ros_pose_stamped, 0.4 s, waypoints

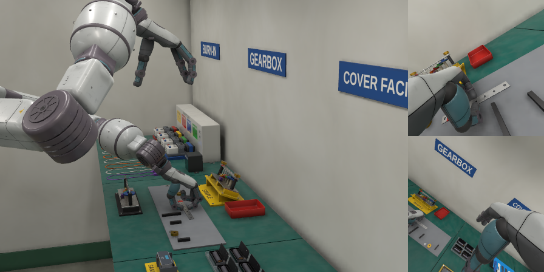R 630 -289 538, 0 0 -100, 100 0 0, 119, tips 21 -14 152, 30 130 154, 6 130 155. L 792 71 5, 0 -5 -100, -100 7 0, 3, tips 24 -40 133, 27 -72 135, 9 -54 81. Base. Camera 266 -1655 691, 32 92 -22, 94 -34 -2
right_pose: {position: {x: 0.6299, y: -0.2895, z: 0.5382}, orientation: {x: -0.707, y: -0.707, z: -0.001, w: 0.000}}
right_gripper: {position: 0.1190}
right_thumb: {thumb_x: 0.0213, thumb_y: -0.0136, thumb_z: 0.1519}
right_index: {index_x: 0.0300, index_y: 0.1296, index_z: 0.1536}
right_middle: {middle_x: 0.0057, middle_y: 0.1303, middle_z: 0.1545}
left_pose: {position: {x: 0.7916, y: 0.0712, z: 0.0052}, orientation: {x: 0.680, y: -0.733, z: 0.018, w: 0.017}}
left_gripper: {position: 0.0032}
left_thumb: {thumb_x: 0.0242, thumb_y: -0.0397, thumb_z: 0.1335}
left_index: {index_x: 0.0270, index_y: -0.0725, index_z: 0.1354}
left_middle: {middle_x: 0.0090, middle_y: -0.0541, middle_z: 0.0812}
base: {forward: 0.0000, left: 0.0000, turn_left: 0.000}

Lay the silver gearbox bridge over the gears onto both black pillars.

right_pose: {position: {x: 0.6302, y: -0.2894, z: 0.5382}, orientation: {x: -0.707, y: -0.707, z: -0.001, w: 0.000}}
left_pose: {position: {x: 0.7894, y: 0.0729, z: 0.0158}, orientation: {x: 0.680, y: -0.733, z: 0.018, w: 0.017}}
left_gripper: {position: 0.0005}
left_thumb: {thumb_x: 0.0242, thumb_y: -0.0438, thumb_z: 0.1320}
left_index: {index_x: 0.0278, index_y: -0.0675, index_z: 0.1334}
left_middle: {middle_x: 0.0090, middle_y: -0.0552, middle_z: 0.0787}
base: {forward: 0.0000, left: 0.0001, turn_left: 0.000}
